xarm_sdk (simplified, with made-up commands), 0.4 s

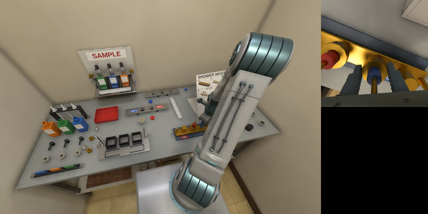R 374 -231 68, 0 0 -100, 47 -89 0, 43. Base. Head -12 49. Camera 0 134 736, 65 -13 -75, -20 -98 0
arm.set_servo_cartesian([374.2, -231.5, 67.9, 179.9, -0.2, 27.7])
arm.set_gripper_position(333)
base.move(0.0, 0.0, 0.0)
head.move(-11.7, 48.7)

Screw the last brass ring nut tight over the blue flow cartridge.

arm.set_servo_cartesian([374.1, -232.9, 66.8, 179.9, 0.0, -24.3])
arm.set_gripper_position(256)
base.move(-0.1, 0.0, 0.0)
